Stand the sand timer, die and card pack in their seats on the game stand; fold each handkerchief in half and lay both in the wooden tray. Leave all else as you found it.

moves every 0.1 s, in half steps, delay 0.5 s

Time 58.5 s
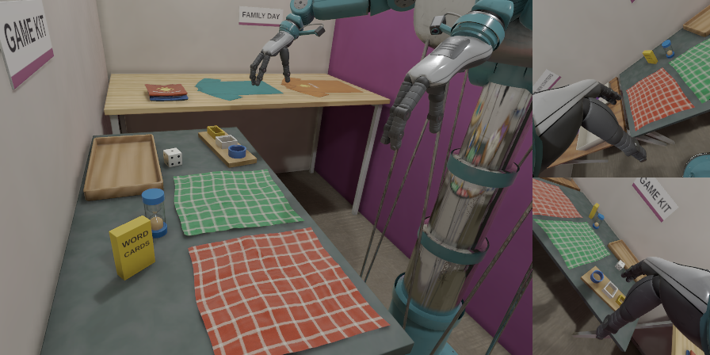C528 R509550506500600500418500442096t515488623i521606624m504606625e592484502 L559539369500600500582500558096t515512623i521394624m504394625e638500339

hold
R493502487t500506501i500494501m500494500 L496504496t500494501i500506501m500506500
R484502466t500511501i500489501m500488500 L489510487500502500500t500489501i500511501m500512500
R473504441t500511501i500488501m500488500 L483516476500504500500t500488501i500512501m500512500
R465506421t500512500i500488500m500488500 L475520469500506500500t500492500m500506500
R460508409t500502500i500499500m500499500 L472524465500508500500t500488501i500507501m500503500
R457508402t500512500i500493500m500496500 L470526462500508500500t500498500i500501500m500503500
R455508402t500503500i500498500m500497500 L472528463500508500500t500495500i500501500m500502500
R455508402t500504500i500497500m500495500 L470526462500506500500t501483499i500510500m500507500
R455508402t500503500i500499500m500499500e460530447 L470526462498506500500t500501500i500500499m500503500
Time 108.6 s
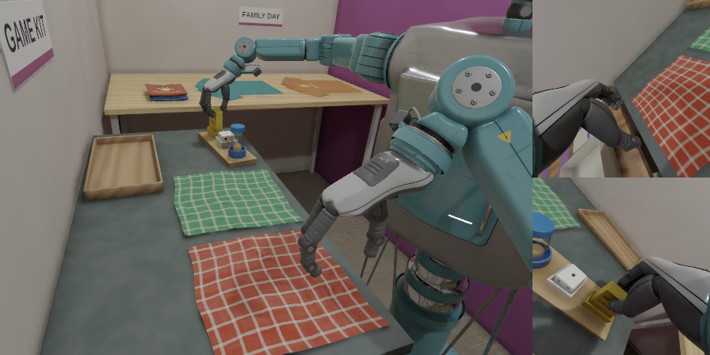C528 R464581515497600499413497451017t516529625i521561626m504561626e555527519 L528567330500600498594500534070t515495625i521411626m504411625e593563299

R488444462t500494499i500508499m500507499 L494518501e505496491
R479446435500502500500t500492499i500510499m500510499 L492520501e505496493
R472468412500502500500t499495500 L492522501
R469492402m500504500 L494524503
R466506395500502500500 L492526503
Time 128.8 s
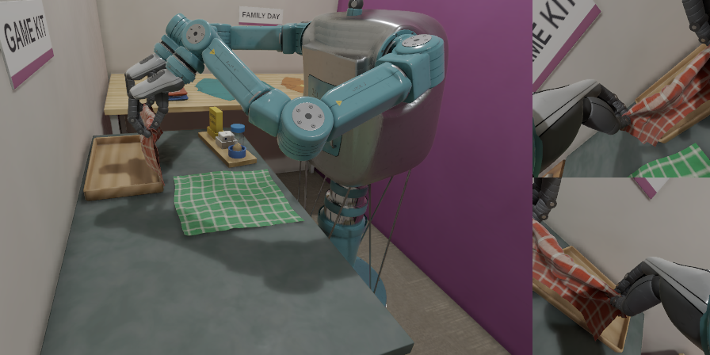C528 R420566475492600497408491462000t517536623i521550624m505544624e461528559 L438566429492600497592509537000t517457622i522445625m504448624e518550402

hold
hold
hold
hold
hold
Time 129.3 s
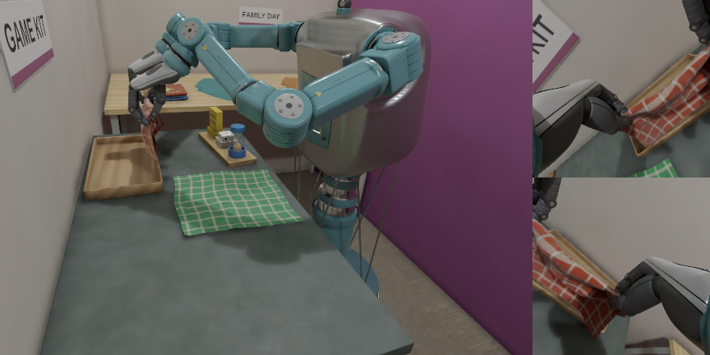C528 R417566486492600497407491464000t517536623i521550624m505544624e460528568 L434566441492600497593509535000t517457622i522445625m504448624e514550410

R477500491497500506500 L479500492497500506500
R454500481495500511500 L454500481495500511500
R433502472494500515500 L433502470494500515500
R419500467494500519500 L421502467494498519500
R413502466492500521500 L416502464492498521500
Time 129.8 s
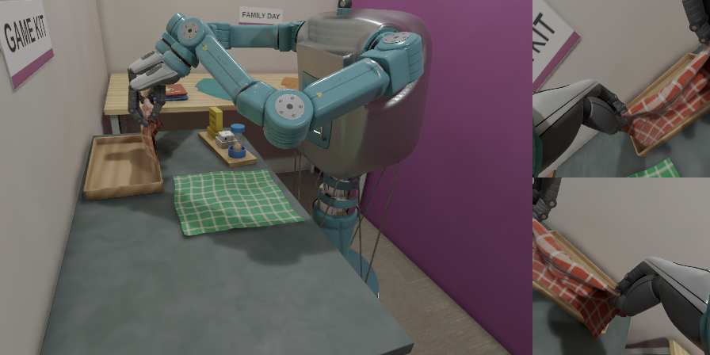C528 R417566486492600497407491464000t517536623i521550624m505544624e460528568 L434566440492600497593509535000t517457622i522445625m504448624e514550410

R415510466492500521500e499510454 L416508464492500521500
R425528471494500515500e501512452 L425526469494500515500
R442542477 L442544475
R475554489 L475554491
R504558500 L504556502
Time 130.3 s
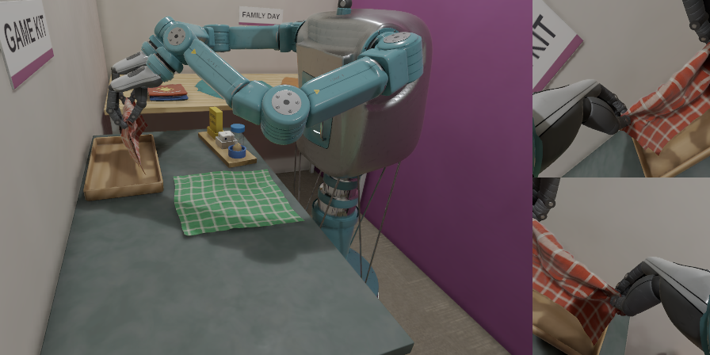C528 R401566479480598493409479465000t517536623i521550624m505544624e459531559 L419566434480598493591522535000t517457622i522445625m504448624e511548413

R523554511500500498500 L525554509500500498500
R535548514501500494500 L535548512503500494500
R540544517503500492500 L539546514503500492500e520528482
R542544517503500492500 L540544517503500492500e520526482
R542542517503500492500 L542542517503500492500e522528486
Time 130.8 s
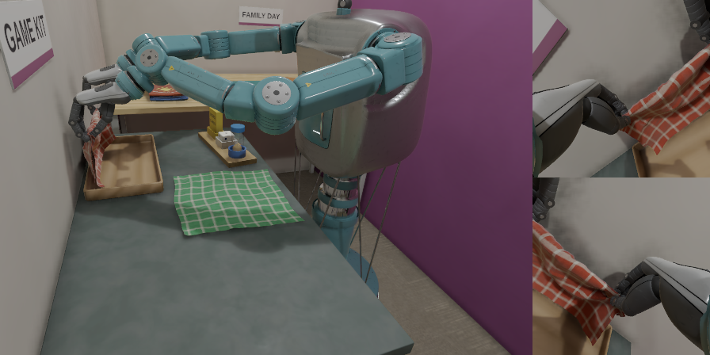C528 R387576474472595490411470466000t517536623i521550624m505544624e460536551 L405576428472595489589530535000t517457622i522445625m504448624e510549419

R542540517503500492500 L544540517503500492500
R544540517503500492500 L546538517503500492500
R544538517503500492500e505512525 L544538517503500492500
R541534515503500494500e504508521 L539534514503500494500
R533526514502500496500 L533528512502500496500
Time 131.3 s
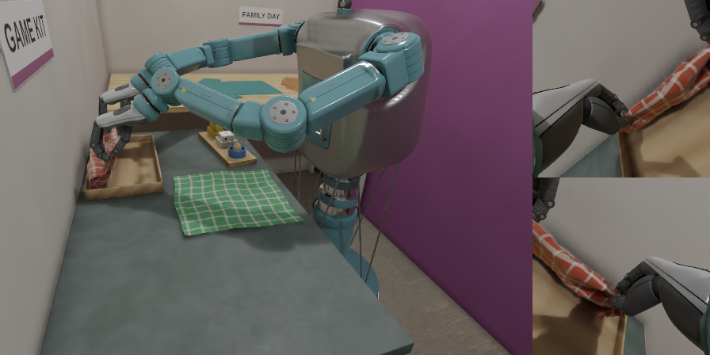C528 R397588478477597491410475465000t517536623i521550624m505544624e461542558 L414588432477597491590525535000t517457622i522445625m504448624e515558415

R519516508 L519516506
R506506503500500498500 L508504503500500498500
hold
L498500502
hold
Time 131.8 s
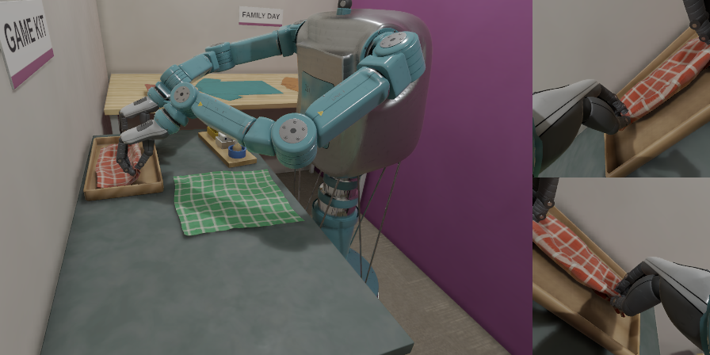C528 R408598482482598493408481465000t517536623i521550624m505544624e463545564 L426598436482598493592519536000t517457622i522445625m504448624e521565412

R500500500
Rm500497498
Rt500505498i500500499m499504500 Lt500496498i499504498m500497500
R498498500t499493501i500514501m499517501 L498500498t499512501i499491500m500486501
R496498498t498484502i500520501m499526501 L496498498t499522502i500482500m500479501
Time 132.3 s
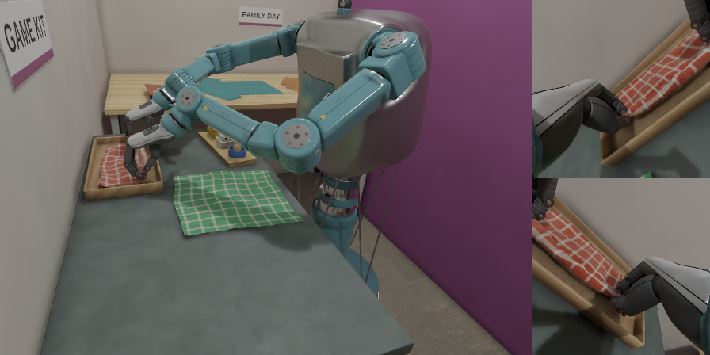C528 R410599483483598494408482465000t517536623i521550624m505544624e463546564 L428599437484598494592518536000t517457622i522445625m504448624e522565412

R496496498t499482502i500522501m500521501 L496496500t499524502i500481501
R496492500i500513501m500515500 L496490500t499515501i500489500m500490500
R496484500t500495500i500506500 L496484498t500506500m500496500
R496472500 L496472498
R498462498 L498462500
R500454498 L502454498
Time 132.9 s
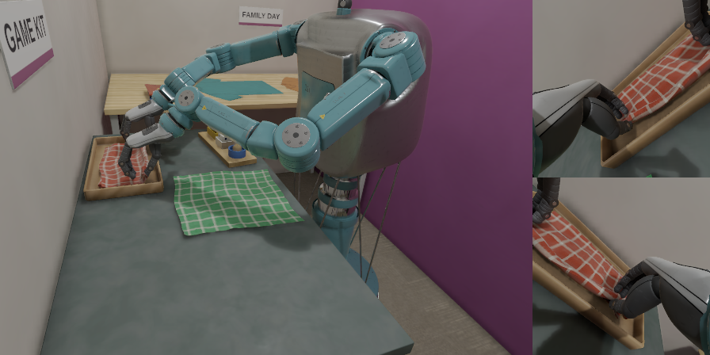C528 R409599482484598494408482464029t515524624i521568625m504567625e463546564 L427599437484598494592518536031t515475624i521429625m504429625e521565413

R509450495 L509450495
R530444485500500498500 L528444483500500498500e506480468
R553444474 L551446474
R575464462502502496500e495482475 L571464460500502496500
R588486456505502494500e496492461 L584488453501502494500
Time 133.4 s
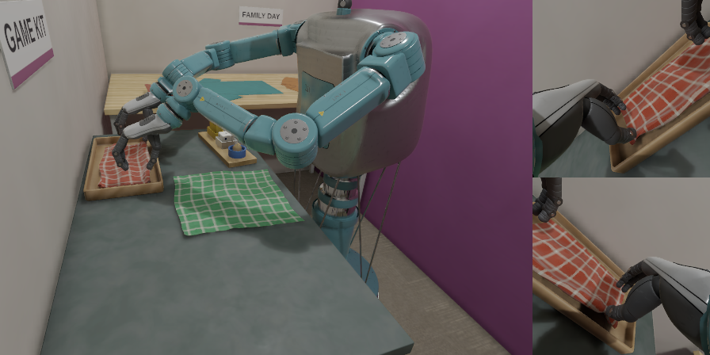C528 R409591482483598494408482465040t515519624i521574625m504574625e462542564 L426591436484598494592518536040t515481624i521426625m504426625e520562412

R592502454505502494500e499502454 L590504450501502492500
R592508454503502494500e502508448 L590510450501502492500
R592512454503502492500e505510442 L590510450501502492500
R594512454503502492500e507512438 L592512448501502490500
R594510454505502493500e512512433 L590512450503502490500
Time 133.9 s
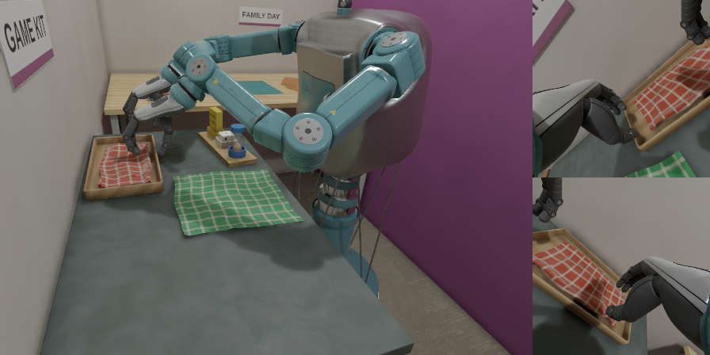C528 R424580475486599495408485465040t515519624i521574625m504574625e460538559 L441580429486599494592516535040t515481624i521426625m504426625e527560400

R592510454505502494500e516512429 L590512450503502492500
R592510454503502494500e520512428 L590512450501502492500
R592512454503502492500e526514429 L590512450501502492500
R590518456503502492500e530518427 L586518453501502492500
R583526459503502494500e534518433 L579524457501502494500
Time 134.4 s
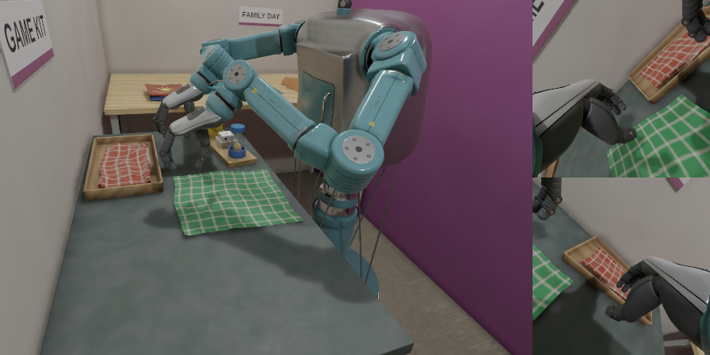C528 R449583463492600498406491467040t515519624i521574625m504574625e462541544 L465583415492600496594509533040t515481624i521426625m504426625e548561384

R564532469502502496500e526508449 L560532467501502494500
R543534479502502496500e518498466 L541534476503502494500
R521530490e510500483 L519530488
R507518495e505502494 L507518495
R500510498 L500510500
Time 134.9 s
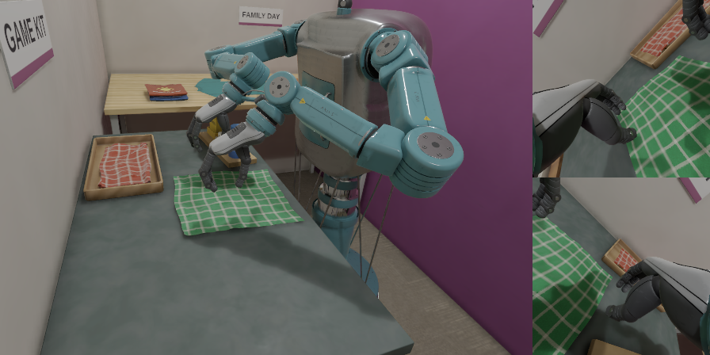C528 R473587451497600501405498468040t515519624i521574625m504574625e469545526 L489587403498600496595503531040t515481624i521426625m504426625e575552374

L500504500
L500502500
hold
hold
R498516500t500494500i500506500m500506500 L496516500t500506500i500494500m500494500
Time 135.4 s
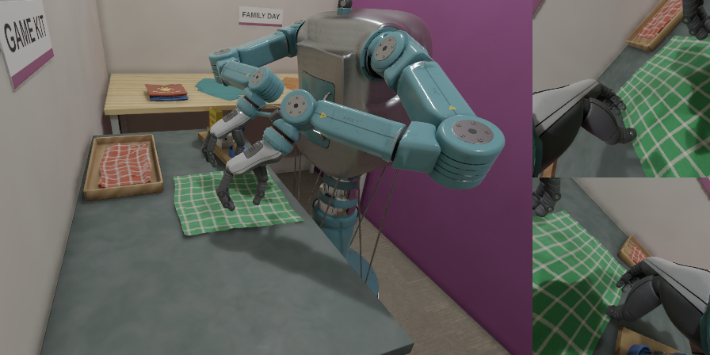C528 R479593448499600502405499469040t515519624i521574625m504574625e472545521 L494593400500600498595500530040t515481624i521426625m504426625e582548373

R496532498t500489500i500511500m500511500 L494530497498500500500t500511500i500488500m500489500
R496538498500500498500t500486500i500514500m500514500 L496536498t500514500i500486500m500486500
R496532498 L498534500
R498524500t500495500 L500526500t500505500
R500518500i500501500 L500518500m500499500
R500512500 L500512500
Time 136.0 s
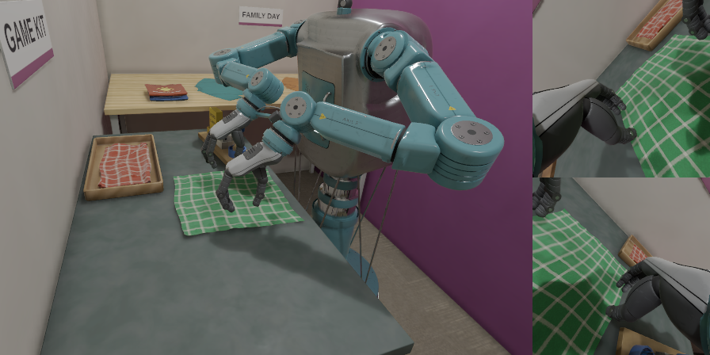C528 R479596448499600502405500469046t515516624i521578625m504578625e472547521 L494596399500600497595500530047t515484624i521423625m504422625e582550373

R500510500 L500510500
hold
Re504510500 L500506500
hold
hold
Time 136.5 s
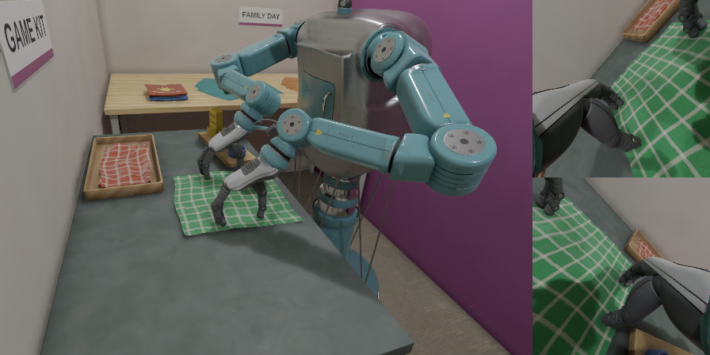C528 R478603448499600502405500469070t515504624i521589625m504589625e473550522 L494603399500600497595501530070t515496624i521411625m504411625e582552374

Rt500503500i500497500m500497500 Lt500496500i500504500m500503500
Rt500505500i500494500m500495500 Lt500494500i500506500m500505500
hold
Rt500506500i500494500 Li500506500m500505500
Ri500494500m500495500 Lt500494500i500506500m500505500
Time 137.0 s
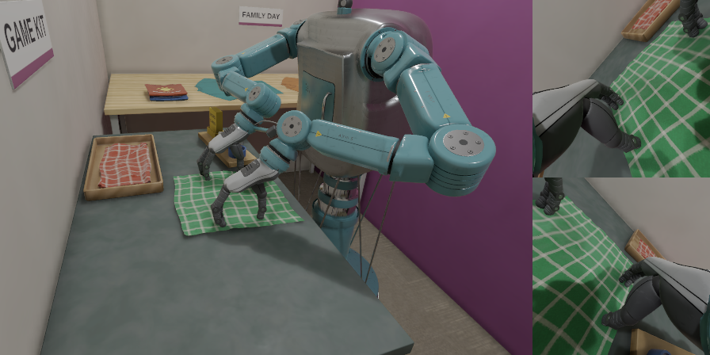C528 R478603448499600502405500469070t515504624i521589625m504589625e474551522 L494603399500600497595501530070t515496624i521411625m504411625e582552374

Rt500506500 Li500506500m500505500
Ri500494500m500495500 Lt500494500m500505500
Rt500506500m500495500 Lt501494500i500505500m500505500
R502506500m500495500 Lt501494500i500505500m500505500
Rt501506500i500495500m500495500 Lt501494500i500505500m500505500
Rt501506500i500495500m500495500 Lt500493500m500505500
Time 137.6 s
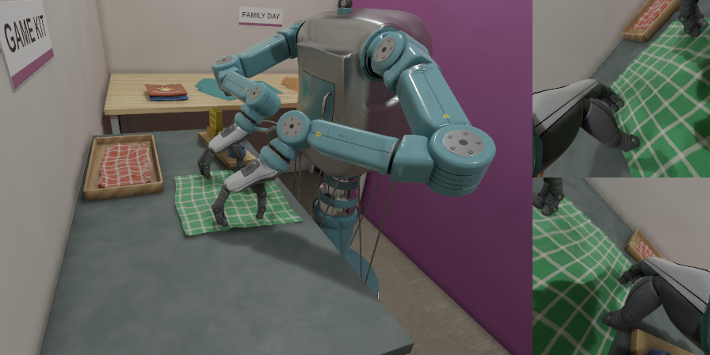C528 R478603447499600502405500469064t515506624i521585625m504586625e474551522 L493603399500600497595501530062t515494624i521416625m504417625e582552374

Ri500495500m500495500 Li500505500m500505500
Rt501506500m500495500 Lm500505500
Ri500495500m500495500 Lt501494500i500505500m500505500
Rt500506500m500495500 Lt501494500i501500500m500505500
Rm500495500 Lt501494500m500505500
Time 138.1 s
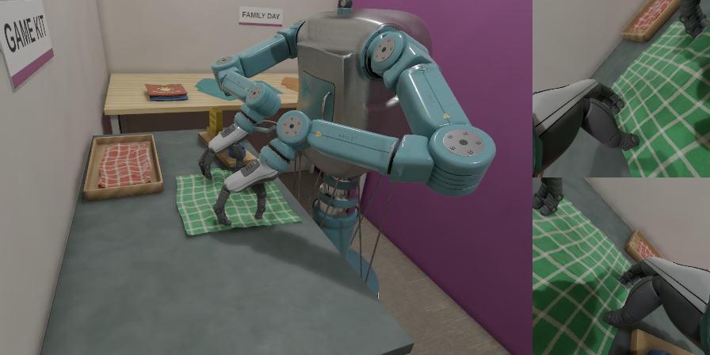C528 R478603447499600502405500469057t515510624i521582625m504581625e474551522 L493603399500600497595501530055t515492624i521419625m504424625e582552374

Ri501500500m500495500 Lm500505500
Rt500505500m500495500 Lt500494500m500505500
Rt501505500i500501500m500495500 Lt500494500m500505500
Rt501505500m500499500 Lt500493500m500505500
Rt500505500 L500506500m500505500
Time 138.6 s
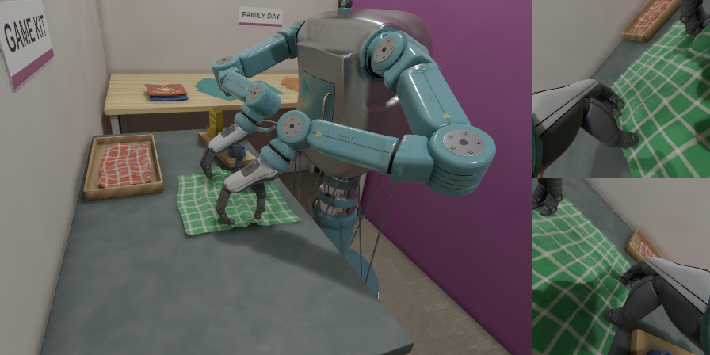C528 R478603447499600502405500469050t515513624i521580625m504574625e474551522 L494603399500600497595501530049t515489624i521419625m504432625e582552374

Rt500505500 Lm500505500
Rt500505500 Lt500493500m500505500
Rt500505500m500499500 Lt500498500m500505500
Rt500506500 Lm500506500
Rt501504500i500498500 L500506500i499500500m500504500
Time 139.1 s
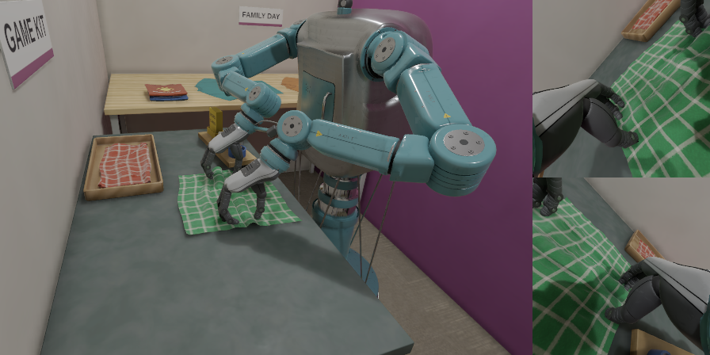C528 R478603447499600502405500469047t515515624i521581625m504573626e474551522 L494603399500600497595501530044t515488624i521418625m504440625e582552374

Rt501511499i500493500m500496499 Lt501491499i499505500m500503498
R498506502t501518497i500489499m500493498 Lt501483498i499510499m500505497
Rt502521496i500488498m500492498 Lt502478496i500513498m500506496
Rt501517496i500488498m500493499 Lt502481496i500512498m500506498
R502504500t501510497i500489498m500494499 Lt501487497i500510499m501505499
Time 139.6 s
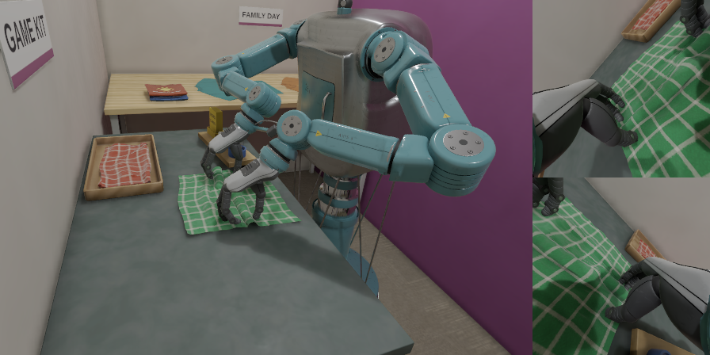C528 R479603447500600502405500469046t515516625i521581625m504574626e474551522 L493603399500600497595501530040t515487624i522419625m504445626e582552374

Rt500506499i500490499m500495500 Lt500493499i500508499m501505500
Rt500504499i500493499m500495499 Lt500495500i500507499m500505500
Rt500504499i500494499m500495499 Lt500495499i500507499m500506499
R502494500t500504499i500494499m500496500 L502496500t500493499i500507499
R500484500t500504499m500496500 L502486500t500493498i500506499
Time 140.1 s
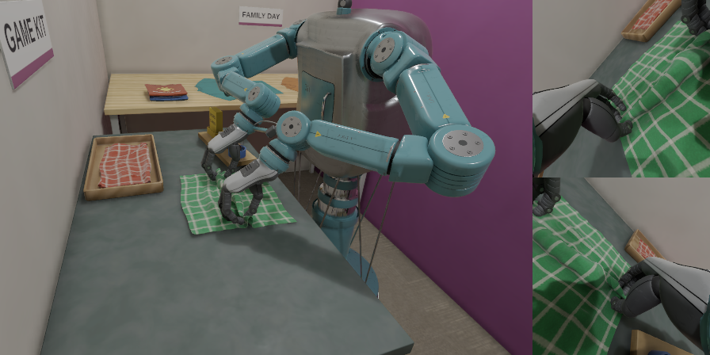C528 R478603447499600502405500469012t516538620i521568624m504564623e474551522 L493603399500600497595501530007t517464620i521431624m504453622e582552374

R500466500t500503500i500497500 L500468500t499493498i500504499
R500454500t500504500i500497500m500496500 L500454500t499493498i500503499
R500450498i500496499 L498448500
R500454498t500505499i499495499m500496500 L498454500i500503500
R500472500t500506498i499494498m500496499 L500472500
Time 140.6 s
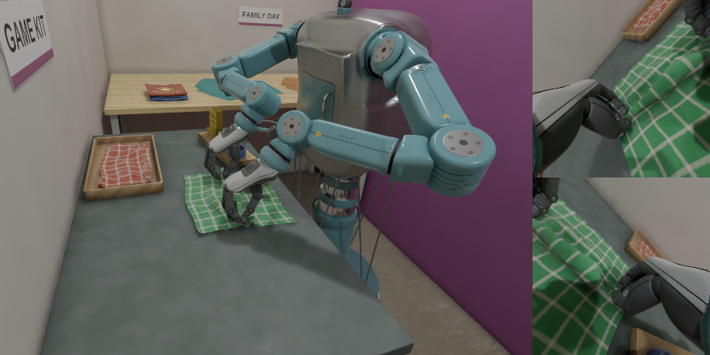C528 R478602447499600502405500469000t517544619i521559623m504557623e474550522 L494602399500600497595501530000t518459621i521441623m504456624e582552374

L500490500t499495498
R500500500t500507498i500493498m501496499 Lt499494498
Li499503499
R500500500i500492498
Rt500508497m500496498
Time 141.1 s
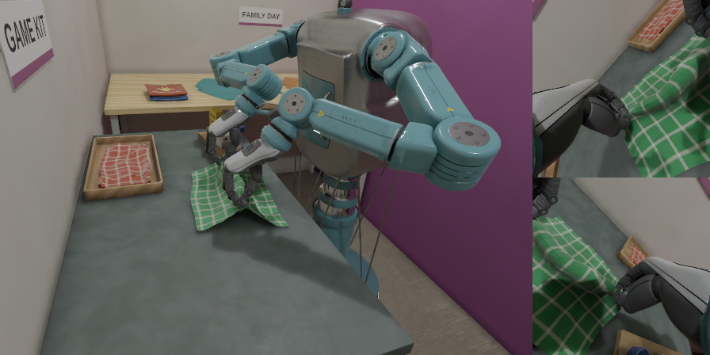C528 R478591447500600502405500469000t516545621i521559624m504553624e472546521 L494591399500600497595501530000t518457621i521443623m504456624e581548373

Ri500491497m500495498 Li500504499
Rt500509497 L500500500
R500484500e492478497 L500484500
R500462500i499491497e489454495 L500460500t499493498
R496438502t500510496m500495498e482428496 L496436504
R489420507e479406504 L489420509
R471424521i499490497e475416523 L471424521t499493497i500505498
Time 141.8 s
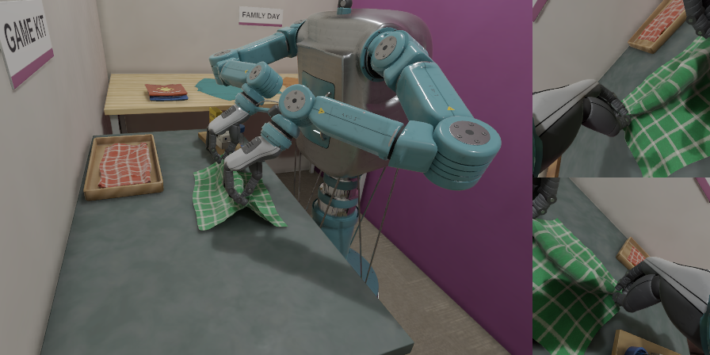C528 R478590447500600502405500469000t517545621i521559624m504552624e472546521 L494591399500600497595501530000t518457621i521443623m504456624e581548373

R452436535500500502500e472444547 L452436535500498500500
R436458545498498502500i499490496e471472563 L438460547500498502500
R428476550498498502500i499490496e472486573 L430476552500498504500
R423488554500498504500t500511496e475494578 L429488554500498504500
R423490554500498504500m501495498e479496578 L429490554500496504500
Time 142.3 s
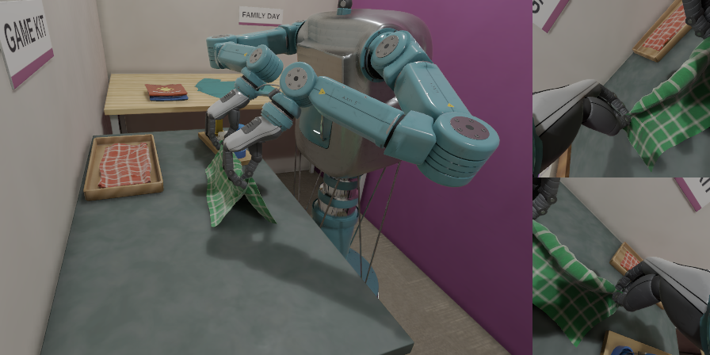C528 R477576448499600502405500469000t517545622i521559625m504551624e467527522 L492576401500600497595501530000t518457621i521443624m504456624e573547372

R423492554498498504500e483496581 L429492554500496504500
R423492554498498504500i500489496 L430492552502498504500
R423492554498498504500e494508574 L430492552501498506500
R425490554498496504500m500494497e498512570 L430492552499498506500
R423492554498496504500t500511495e500506566 L429492554500498504500
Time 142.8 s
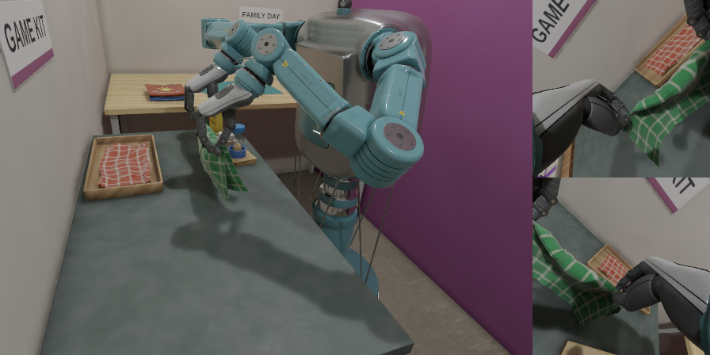C528 R459568461497600501405497468000t517545622i521559625m504551625e461523541 L475568414498600497595503532000t518457621i521443623m504456624e546553381

R423494554498498504500e503500563 L427492554500498504500
R422498551498498504500 L426498550499498506500
R422506547497498506500 L424506548499498508500
R432524530497500508500 L434522533499498508500
R445540510497500508500 L447540510499500508500
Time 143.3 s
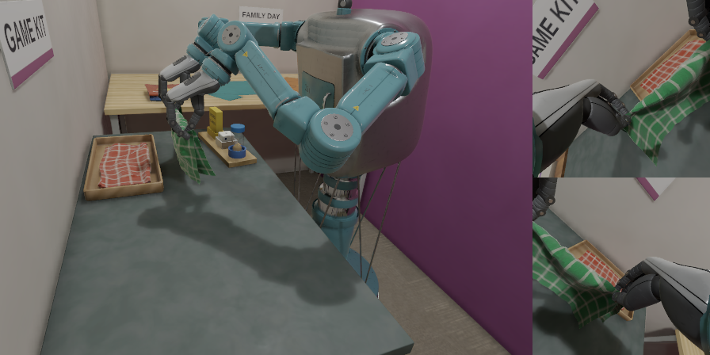C528 R438565475494600498407493465000t517545622i522559625m505551625e459524560 L456566428495600497594506535000t518457621i521443623m504456624e527552394

R457548493497500506500 L457550493499500508500
R463548488497500506500 L463550486497500506500
R463546486 L465548486497500506500
R463544486500500504500 L463546486e501508506
R462542484499500506500 L462544484500500504500e497504508
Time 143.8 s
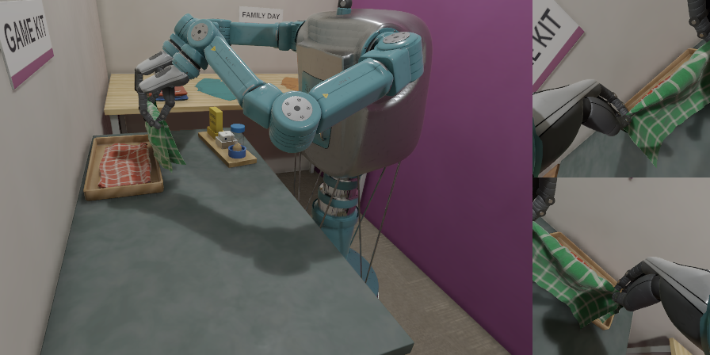C528 R419568486489599496407488464000t517545622i522559625m504551625e460527569 L437568439490599496593510536000t518457621i521443623m504456624e516551407

R462542484497500506500 L462542484499500506500
R461542486e501514472 L461542486
R459542485 L459540485
R458538483 L458540483
R458540483 L458540483
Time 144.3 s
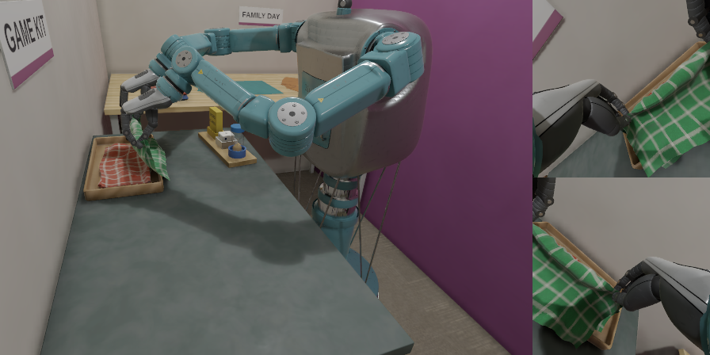C528 R408580483485599495408484464000t517545622i522559625m504551625e460534564 L426581436486599494592515536000t518457621i521443623m504456624e516554410

R461536486 L462534484
R467530488 L467528486
R479518492 L479518492
L492508497
hold
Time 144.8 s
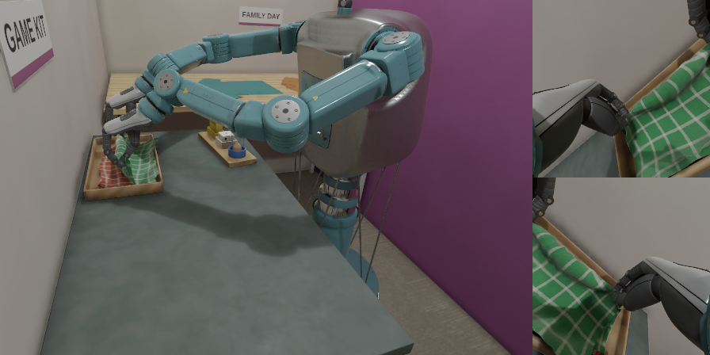C528 R397591479484598494408483464000t517545622i522559625m504551625e461538554 L415592431484599494592517536000t518457621i521443623m504456624e513554416

hold
hold
R502500500t499506497i499493497m500499498 L502500502t498498499i500501500m500499500
R504498502t498490501i499505499m500512500 L504498502t497511502i500491501m500486501
R504496502t498475503i500516501m500523501 L504496500t497524503i500482502m500474502
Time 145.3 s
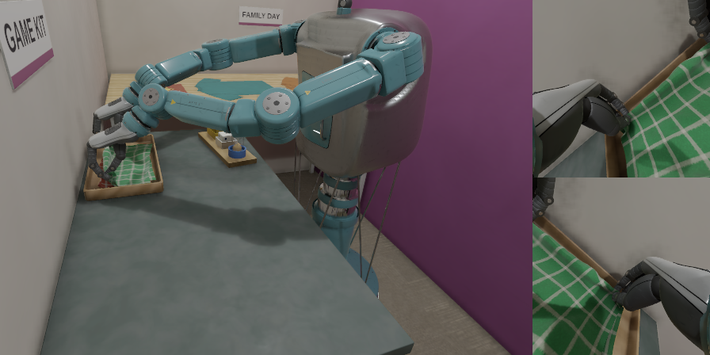C528 R391597476483598494408482464000t517545622i522559625m504551625e462541548 L409597429484599494592517536000t518457621i521443623m504456624e510552421

R502490502t498472503i500519501m500520501 L504492500t497527503i500482502m500473501
R502484500m500515500 L504486500t499518501m500483500
R504472500i500505500 L502472502m500490499
R504462500 L502462500t500502500m500495500
R502454500500500498500 L502454500
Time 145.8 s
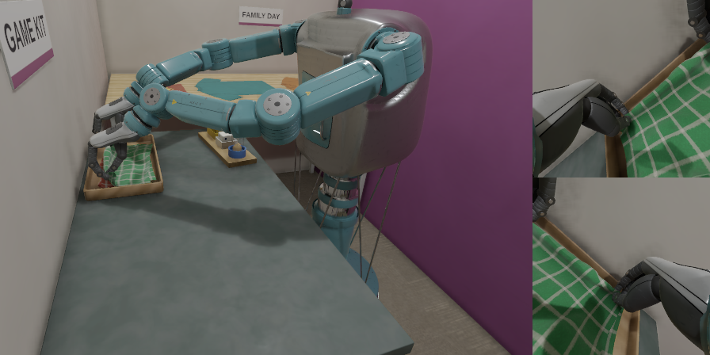C528 R392596477483598494408482465012t516536623i521564625m504562625e462540549 L410597429484599494592517536013t516466623i521434625m504443625e511553420

R502450502 L504450500500500498500
R509436507502500496500e494464517 L512436503500500496500
R520424514502500496500e491454527 L526424503500500496500
R539424525503500494500e495456546 L548424505502500496500e511480459
R558436537501500494500e499466560 L566434507503500494500
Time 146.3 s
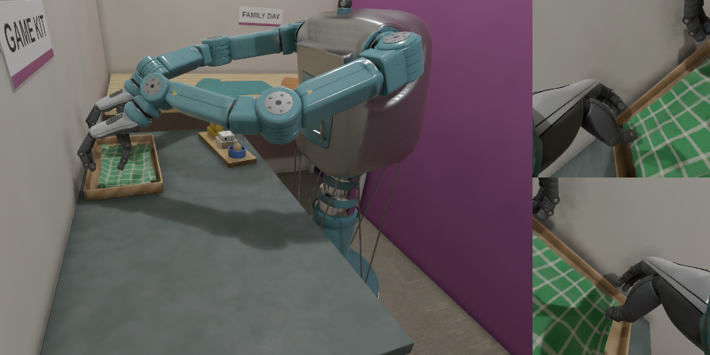C528 R392588477484598494408483465046t515516625i521577625m504577625e461537551 L411589429484598494592517536045t515484624i521423626m504423625e511551418

R569450546501500494500e502474569 L581450511501500494500
R575464549503500494500e506480569 L589464512501500494500
R571474546503500494500 L585474510503500494500
R564476541503500494500 L577476509503500494500
R550482534 L559482509
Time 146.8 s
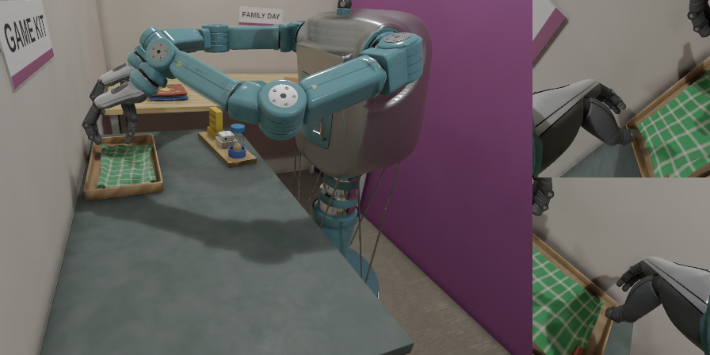C528 R400570482487599495408486464046t515516625i521577625m504577625e459527561 L420571431487599495592514536045t515484624i521423626m504423625e512546410

R534488522500500496500 L542488505500500496500
R517494510 L522496502
R506498503
hold
hold
